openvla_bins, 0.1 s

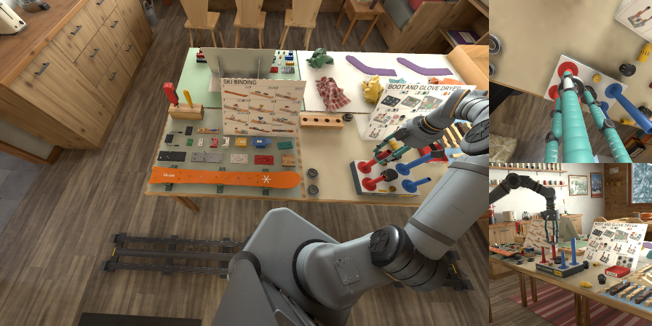R 607 -33 735, -1 44 90, 42 -81 40, 55. Base. Camera 826, 0 -44 -90

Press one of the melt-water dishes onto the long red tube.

128 134 140 128 128 128 80 128 128 128
